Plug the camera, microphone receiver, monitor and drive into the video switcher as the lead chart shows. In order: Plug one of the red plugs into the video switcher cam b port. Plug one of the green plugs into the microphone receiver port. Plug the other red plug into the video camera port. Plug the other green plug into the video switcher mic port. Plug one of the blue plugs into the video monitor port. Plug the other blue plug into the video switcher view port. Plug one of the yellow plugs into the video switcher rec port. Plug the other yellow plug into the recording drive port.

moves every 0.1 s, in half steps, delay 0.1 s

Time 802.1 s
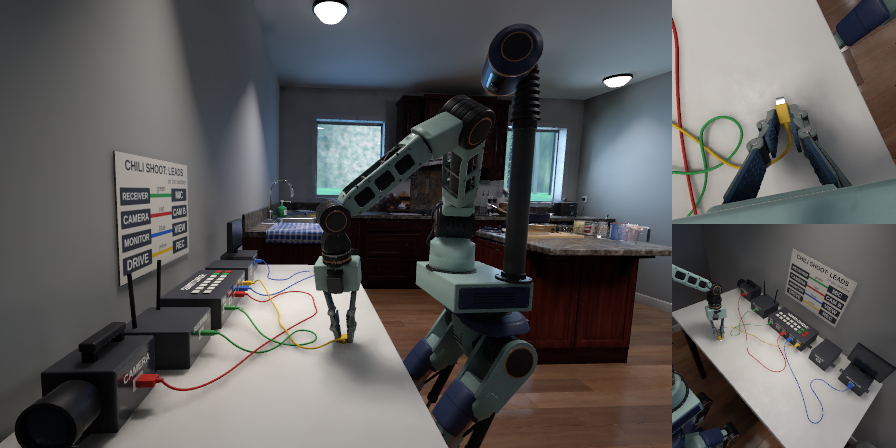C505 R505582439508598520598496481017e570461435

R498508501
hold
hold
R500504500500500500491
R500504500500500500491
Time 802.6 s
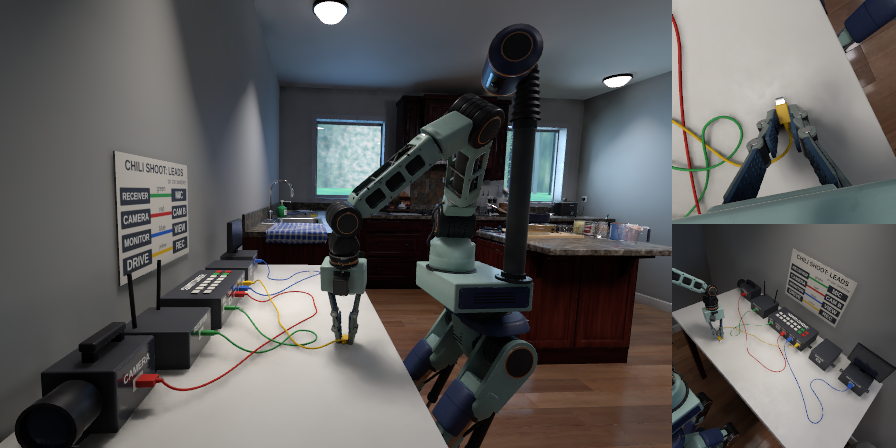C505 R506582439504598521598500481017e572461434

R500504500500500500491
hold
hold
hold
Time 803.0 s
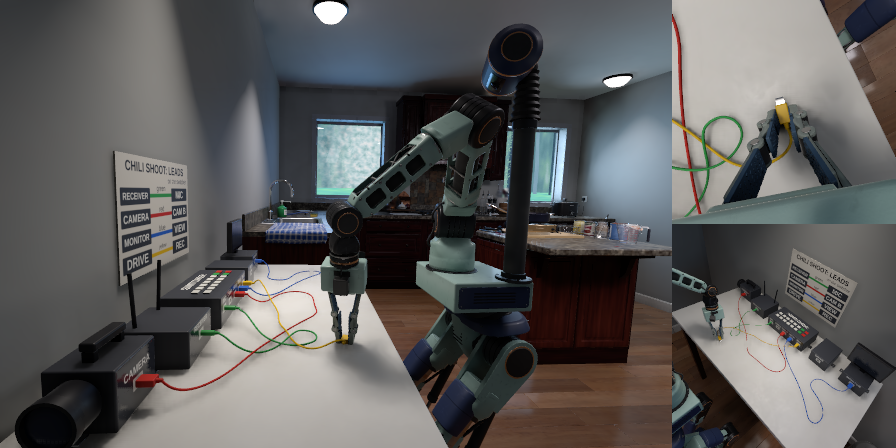C505 R506582439504598521598500481016e572461434

hold
hold
R500480500
R497454503500498500500
R488432515500490500500
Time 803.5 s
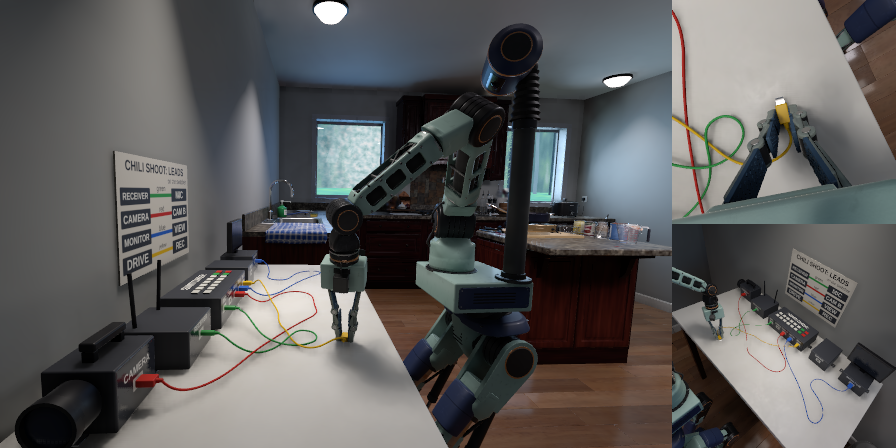C505 R505579439504598521598500481016e573460435

R477426531501480497500
R458444557501466497500e488466540
R442472579500452500500e472472541
R435488590498446501500e463474546
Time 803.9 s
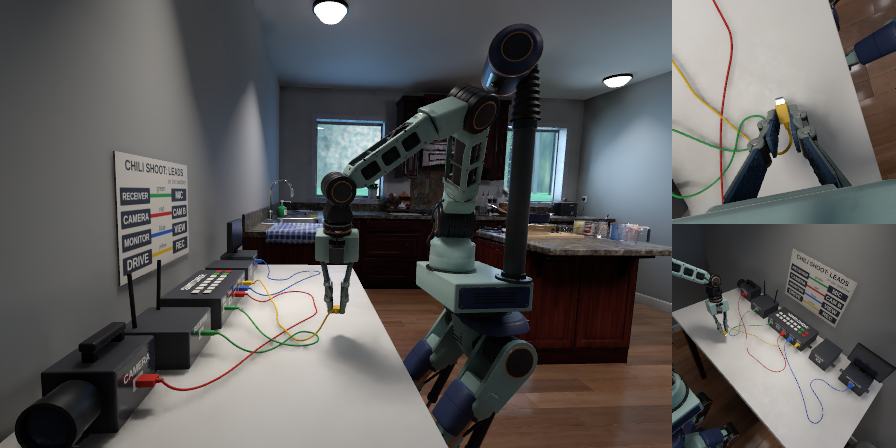C505 R499566448500598521600500500016e574452443

R435488590500446500500e460474550
R438488586501448502500e460478551
R438490584501448502500e459480552
R440492584498448501500e457484555
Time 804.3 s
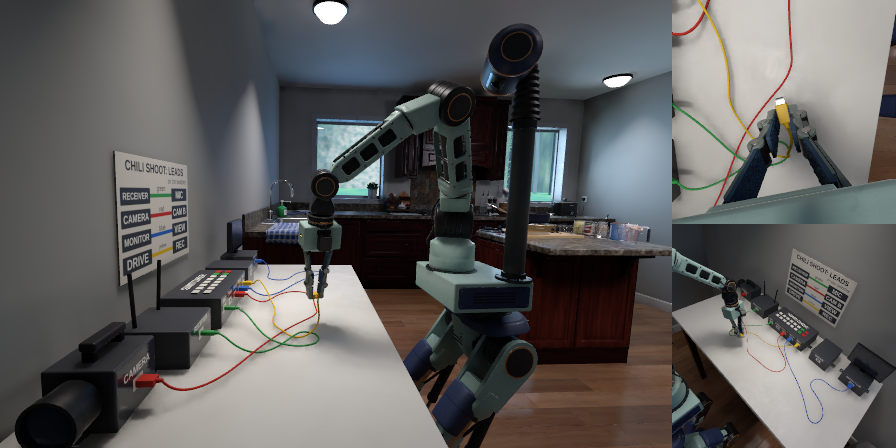C505 R487564465493598519594500535016e565446454

R442494579498450501500e459488554
R445496574500454500500e459492552
R447498573500454500500e459494552
R449500568498456501500
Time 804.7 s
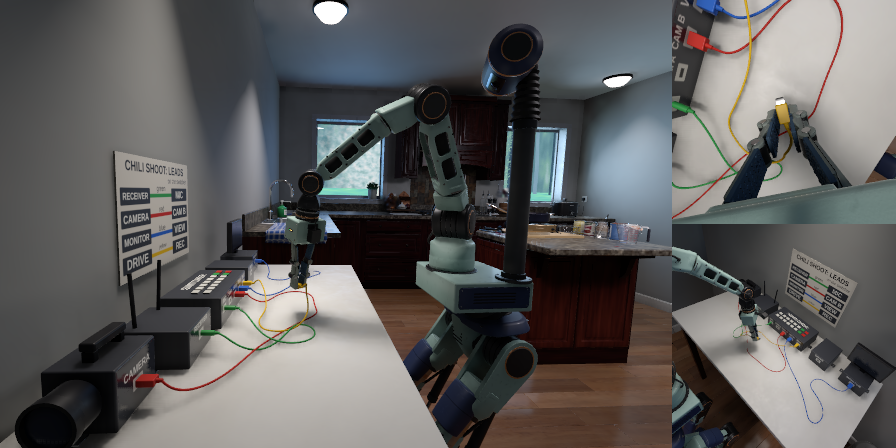C505 R473563484487598514572499570016e555444466

R451500567499458503500
R453502567499460503500
R454502564500460500500
R455504560500462500500
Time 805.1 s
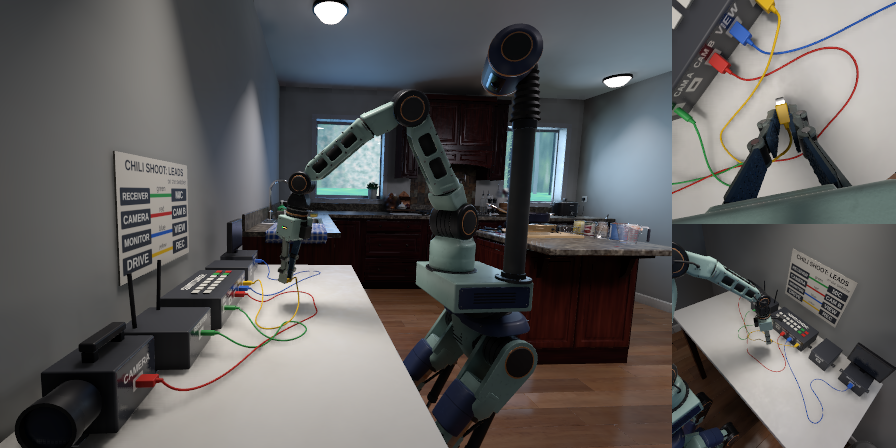C505 R462563499483598508546501589016e546444477

R458504557498464501500
R459504558498464501500
R459506558498464501500
R458506557501464502500
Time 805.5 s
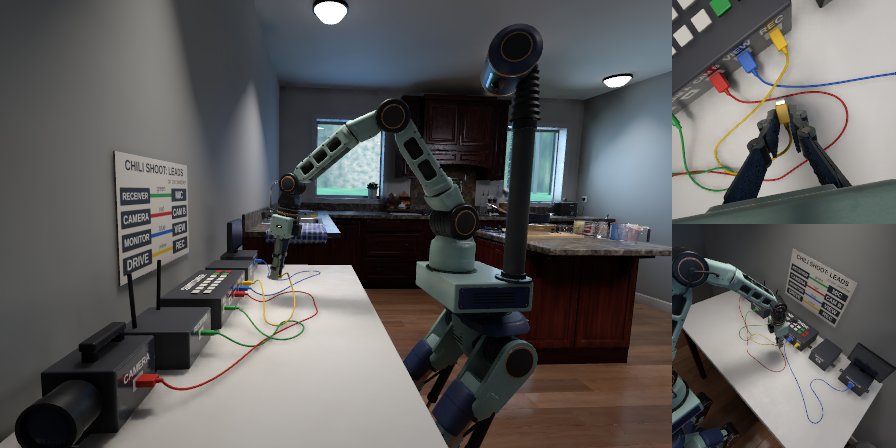C505 R453564512482598502520501598016e537447487

R460504556501466502500
R465502548500470500500
R474502536498478501500
R486502520498488501500
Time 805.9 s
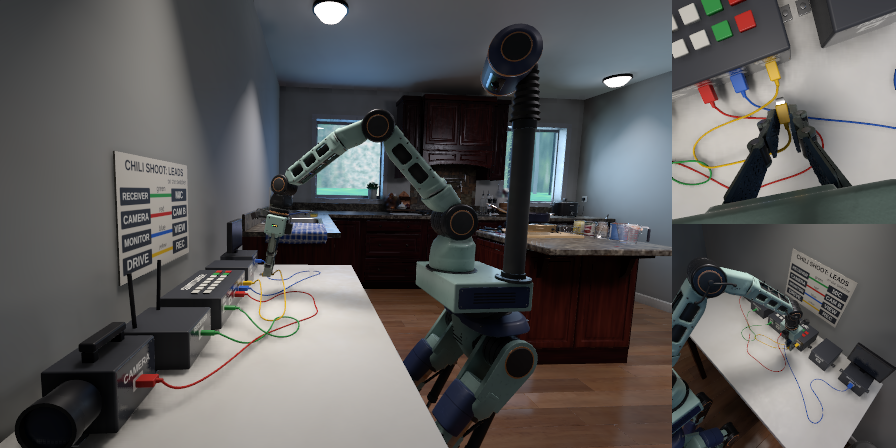C505 R445565522483598497497502600016e529452497

R496500508501496502500
hold
hold
hold
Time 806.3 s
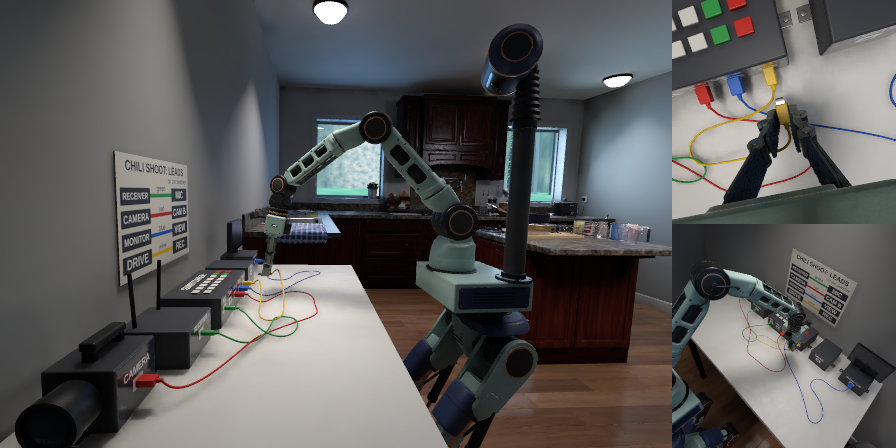C505 R444565524482598497493502600016e528453500

R495504523
R493508547
R489514573
R487516591
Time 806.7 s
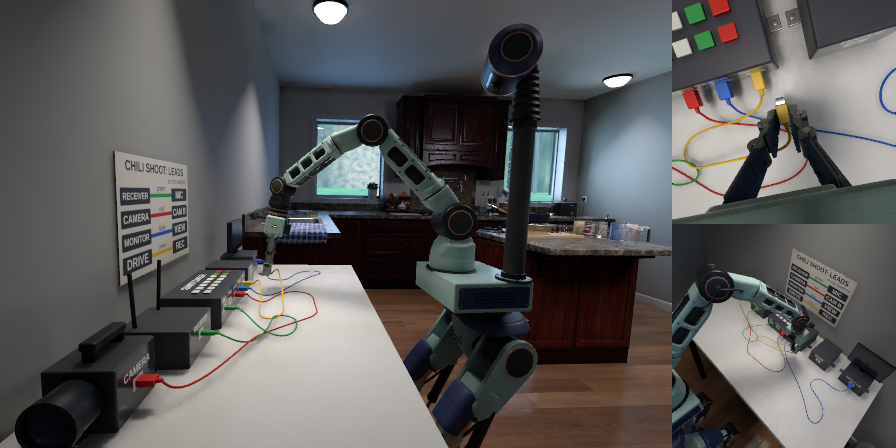C505 R443566529482598497493502600016e527454502

R484518603
R482518601e471540550
R476516586
R469516565
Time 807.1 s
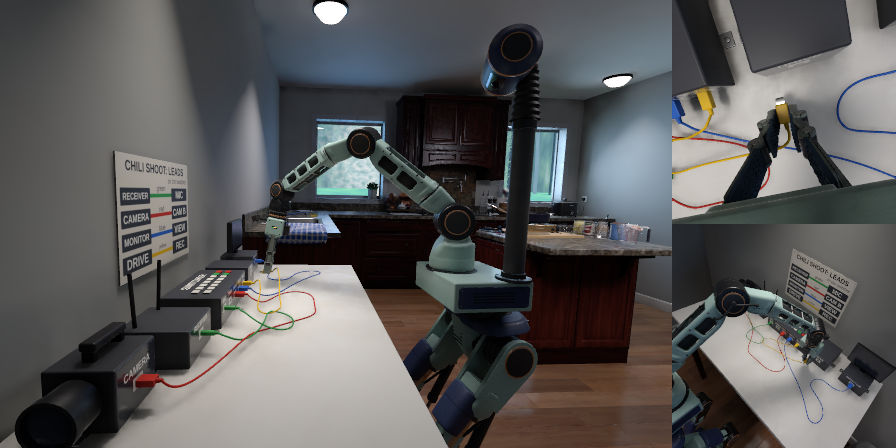C505 R439570552482598496493502600016e520462513

R465514535
R467510509
R478504499503500501500
hold
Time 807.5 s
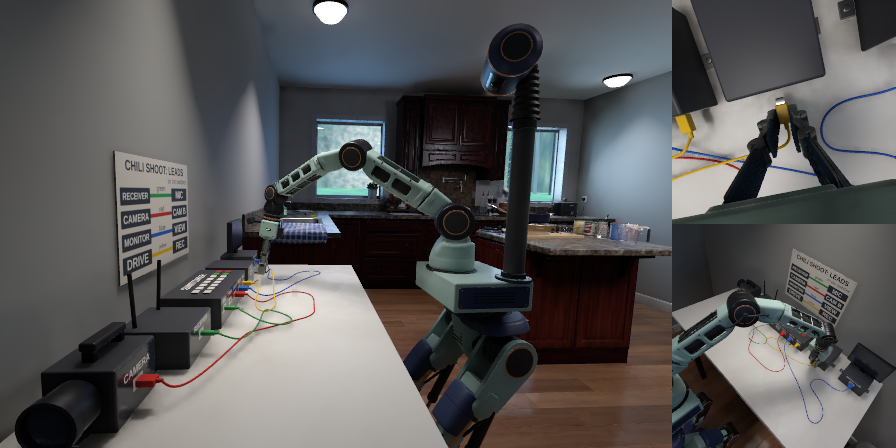C505 R432573558482598497493502600016e515470519

hold
hold
R497500499
R494498500500498500500
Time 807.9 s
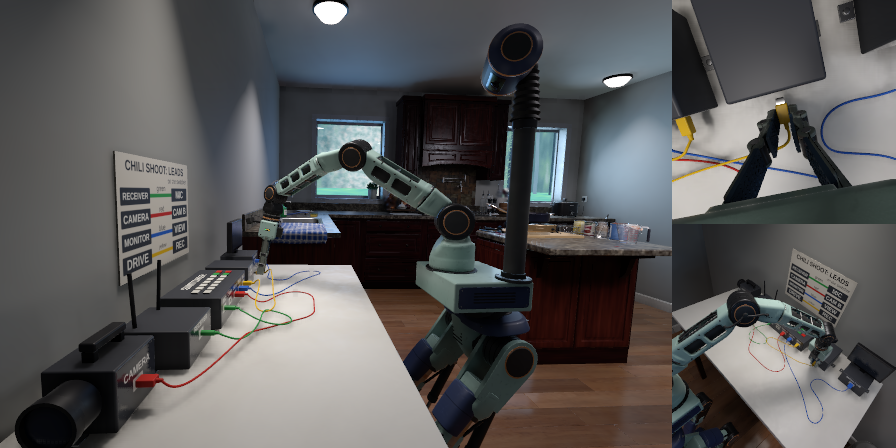C505 R432573558482598497493501600016e515471518

R491498499
R489498499
R489500499
R489500499
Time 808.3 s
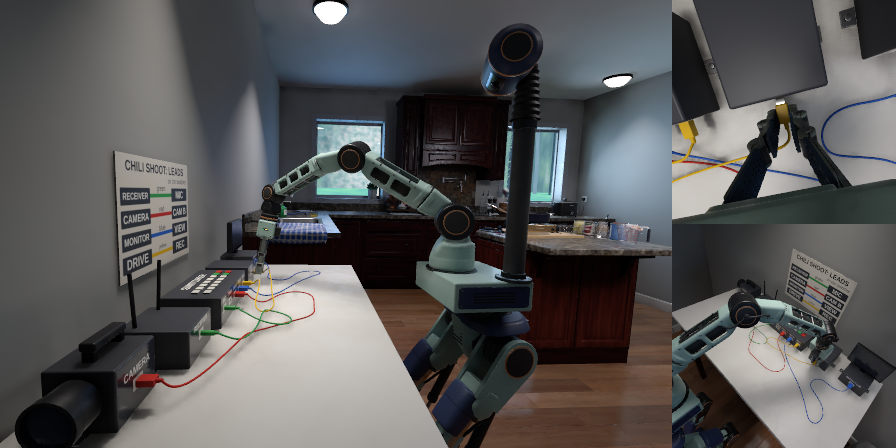C505 R430573558482598497492501600016e514472519

R487500500499500503500
R485500499
R482500498
R480500496
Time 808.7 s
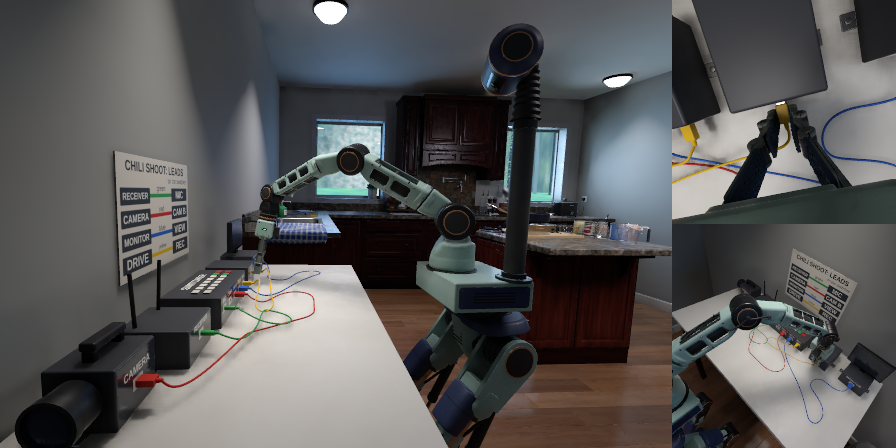C505 R429573558482598497493502600016e513474520

R476502498
R473502496
R475500496
R471500495
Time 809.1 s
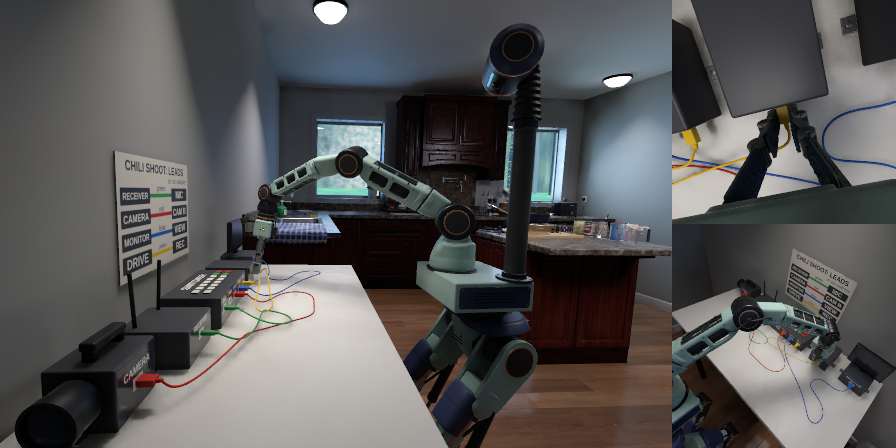C505 R427573558483599497493502600016e512476520

R498504501500500500500
R497502499501500504500
hold
hold
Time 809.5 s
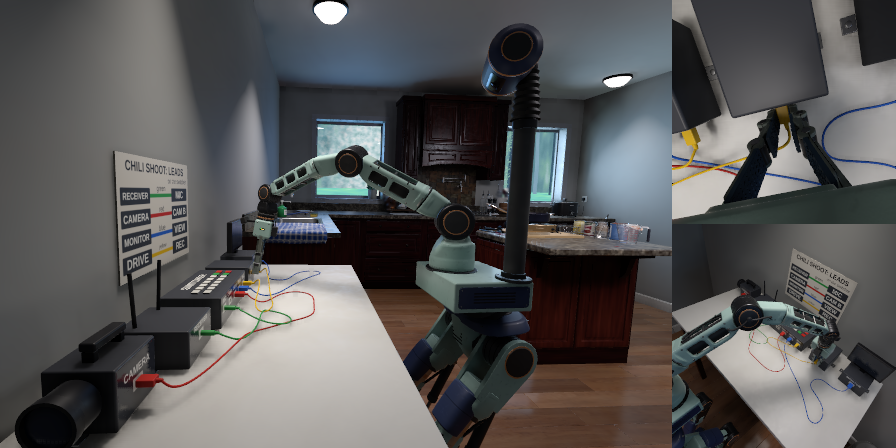C505 R427573558483598497493502600016e512475520

hold
hold
R496502499499500503500
R499502498499500504500
R504500499
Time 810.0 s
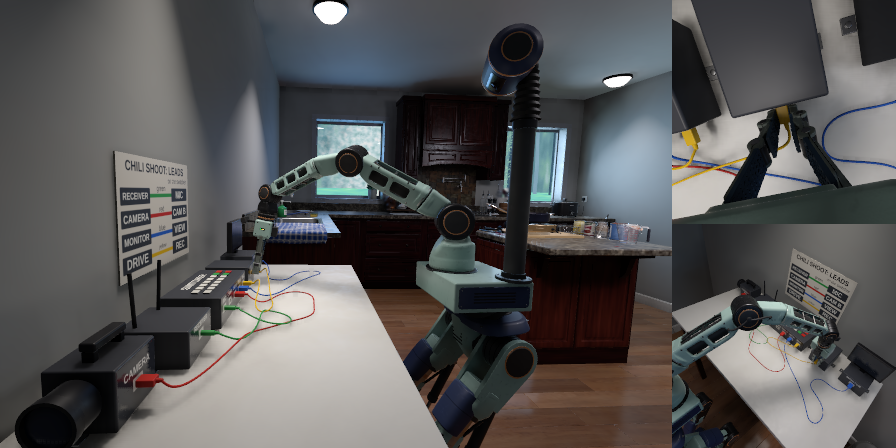C505 R427573558482598497493502600016e512475520

R504500499
R504500499
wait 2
R502500499499498498519
hold
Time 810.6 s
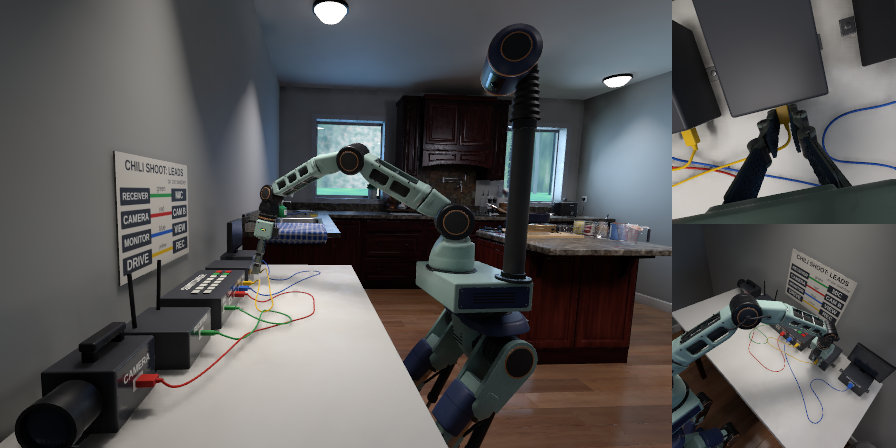C505 R427573558481598497493501600016e513474519

R500500500
hold
hold
hold
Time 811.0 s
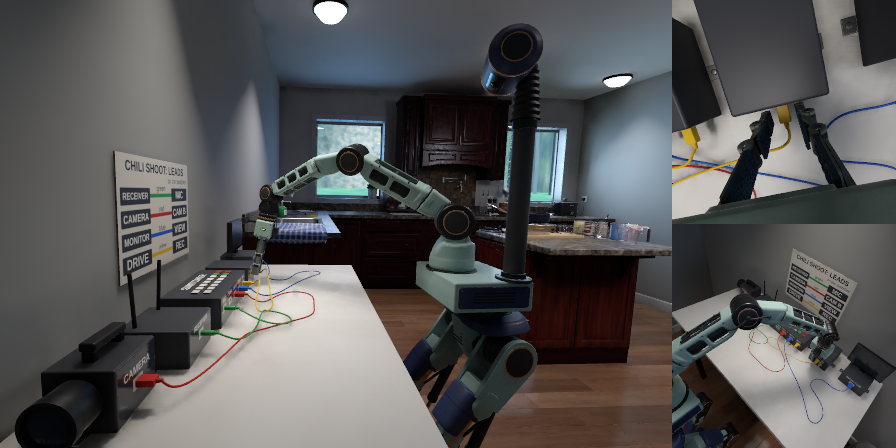C505 R428573558481598497492502600035e513474520

hold
R508482499
R517464501500500500540
R530442502500500500540
R546434504500500500540
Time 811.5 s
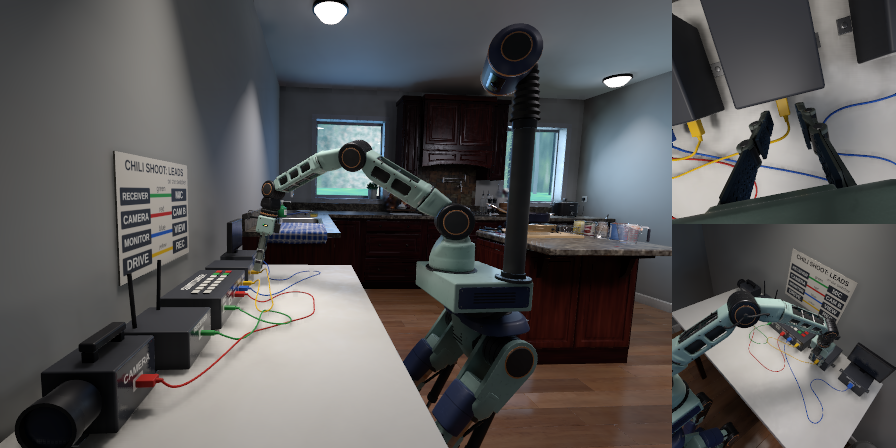C505 R429569558481598497492502600037e515471519

R561430505500500500540
R571438505499500498538
R578442505499500498500
R580444507
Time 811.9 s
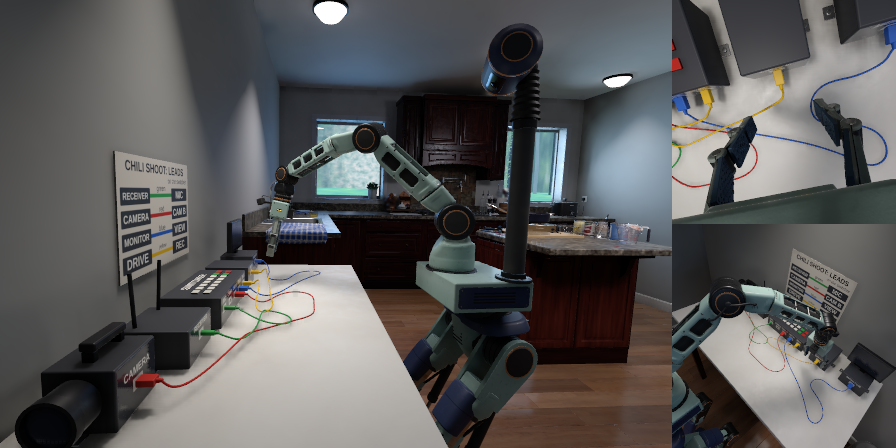C505 R443554559481598497492502600094e525457517

R576446506
R565454505
R550464504
R537474504
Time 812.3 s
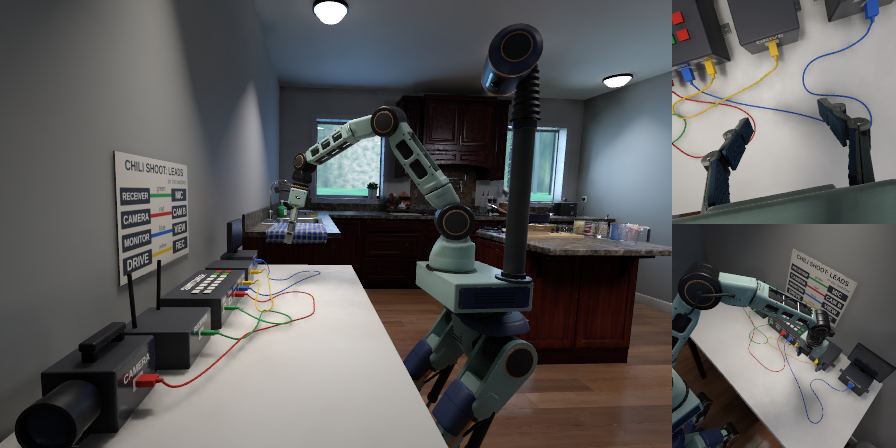C505 R459543560480598497492501600097e539445514

R518490502
R504498501
hold
R500500500
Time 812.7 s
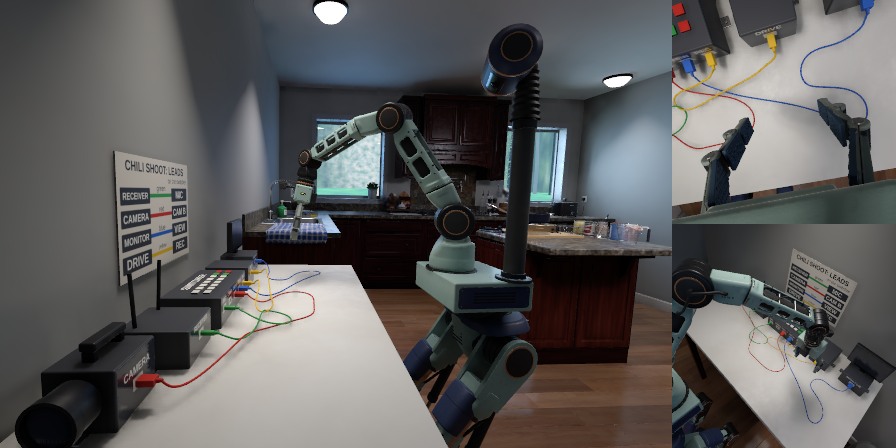C505 R462540561481598497492502600097e543443514

hold
hold
hold
hold
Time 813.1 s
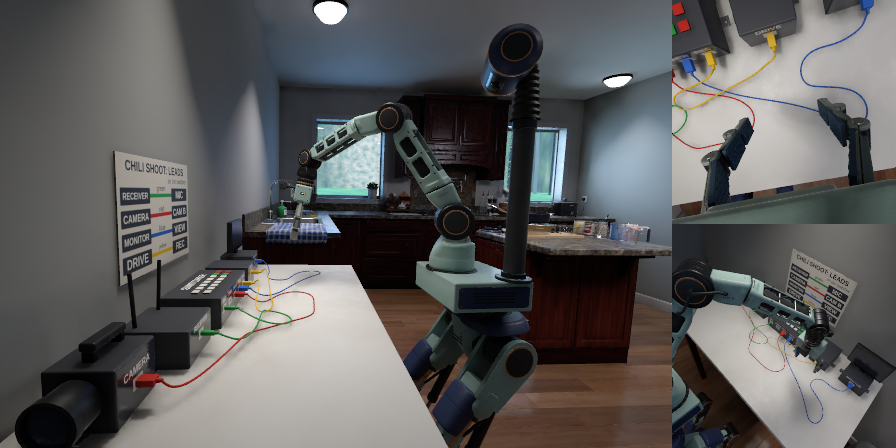C505 R462540561481598497492502600097e543443514

hold
hold
hold
hold
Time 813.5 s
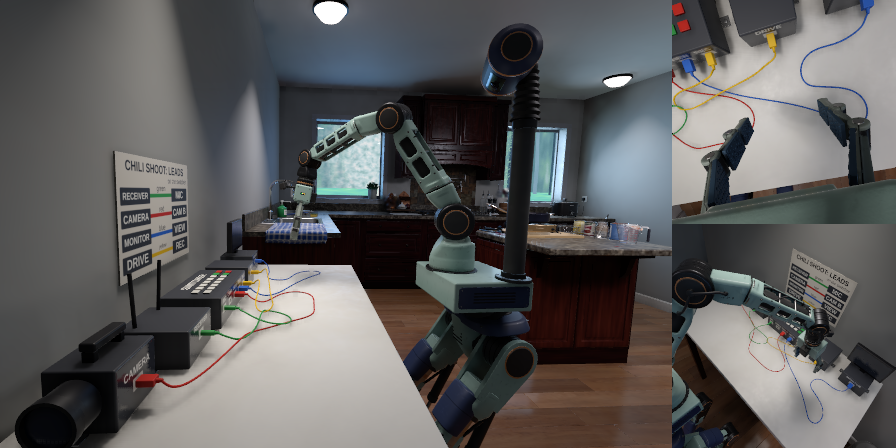C505 R462540561481598497492502600097e543443514

done
